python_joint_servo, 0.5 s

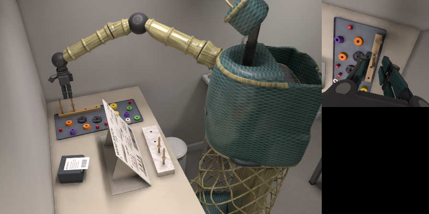R joints 111 26 34 59 -47 -65 -2, 965 -356 1044, 0 0 -100, 26 -97 0, 30. Torso joints 767. Base. Camera 453 1080 2058, -3 -79 -61, -100 3 1
arm.servo_j([1.932, 0.456, 0.602, 1.031, -0.814, -1.137, -0.029])
arm.gripper.move(0.030)
torso.move(0.767)
base.move(0.000, 0.000, 0.000)

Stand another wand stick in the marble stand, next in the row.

arm.servo_j([1.899, 0.450, 0.592, 1.025, -0.811, -1.099, -0.030])
